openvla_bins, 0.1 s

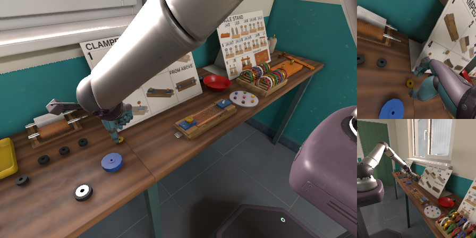R -192 42 567, -1 77 64, -18 -63 75, 43, tips 15 18 125, 24 76 125, 7 76 125, -10 40 66, -21 40 60. Base. Camera 446, 2 -77 -64

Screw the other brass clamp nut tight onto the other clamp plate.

128 131 130 128 128 128 114 128 128 128 128 128 128 128 128 128 128 128 128 128 128 128 128 128 128
